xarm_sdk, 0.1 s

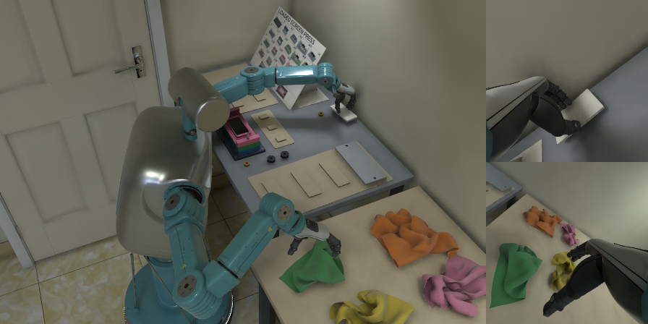R 474 -370 194, 0 0 -100, 100 0 0, 96, tips 15 -12 123, 21 106 124, 4 106 125. L 731 464 42, 1 0 -100, -89 -45 0, 37, tips 15 -22 124, 21 -73 126, 4 -75 125. Base. Camera 276 -1218 1318, 1 73 -68, 100 -4 -2
right.set_servo_cartesian([474.0, -370.3, 194.1, 180.0, 0.0, 90.0])
right.set_gripper_position(850)
right.move_thumb(15.0, -12.0, 123.1)
right.move_index(21.2, 105.6, 124.3)
right.move_middle(4.0, 106.3, 125.3)
left.set_servo_cartesian([731.4, 464.1, 41.7, -179.7, -0.2, -63.4])
left.set_gripper_position(331)
left.move_thumb(14.8, -21.7, 124.4)
left.move_index(20.6, -72.9, 125.5)
left.move_middle(3.7, -75.3, 125.4)
base.move(0.0, 0.0, 0.0)

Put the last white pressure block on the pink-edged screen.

right.set_servo_cartesian([474.0, -370.3, 194.0, 180.0, 0.0, 90.0])
left.set_servo_cartesian([731.1, 464.1, 48.7, -179.8, -0.2, -63.4])
left.set_gripper_position(202)
left.move_thumb(15.8, -32.9, 122.5)
left.move_index(20.4, -67.3, 124.6)
left.move_middle(3.8, -70.8, 124.3)
